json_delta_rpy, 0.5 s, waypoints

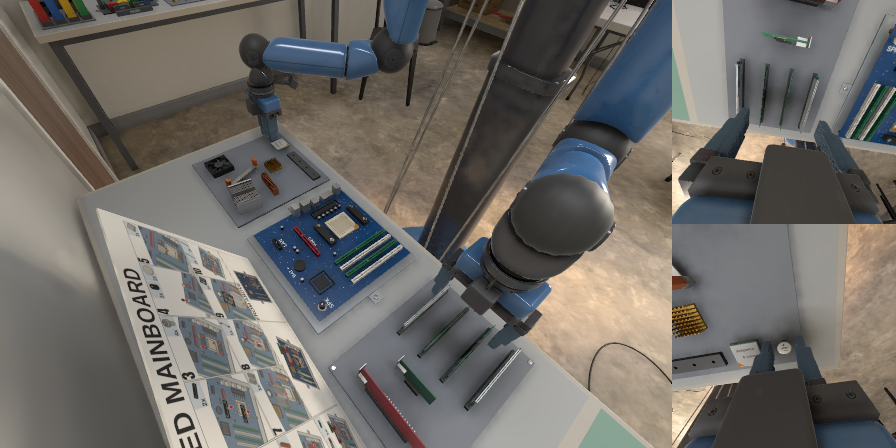R 345 -437 21, 0 0 -100, 0 -100 0, 32. L 399 262 126, 0 0 -100, 0 -100 0, 94. Base. Camera 675 271 556, -40 -47 -78, -78 62 3

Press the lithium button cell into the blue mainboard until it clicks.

{"right": {"position": {"x": 0.1, "y": 0.0, "z": -1.3}, "rotation": {"roll": -0.1, "pitch": -0.1, "yaw": 0.0}, "grip": 0.15}, "base": {"forward": -0.1, "left": 0.0, "turn_left": 0.0}}
